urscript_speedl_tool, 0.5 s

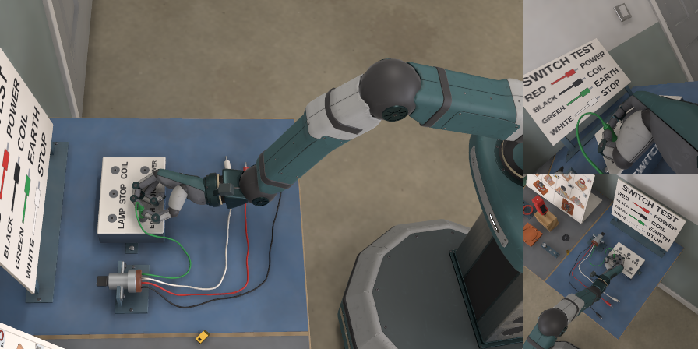R -151 1357 690, -73 22 -65, -67 -4 74, 1, tips 19 33 107, 19 54 108, 6 45 63. Camera 2285, 5 87 50, 100 -6 0

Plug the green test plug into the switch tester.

speedl(in_tool([-0.030, -0.004, 0.006, -0.01, 0.00, -0.11]), a=5)
rq_move(255)
set_thumb([0.001, 0.003, -0.001])
set_index([0.000, -0.004, -0.003])
set_middle([0.000, 0.002, 0.000])
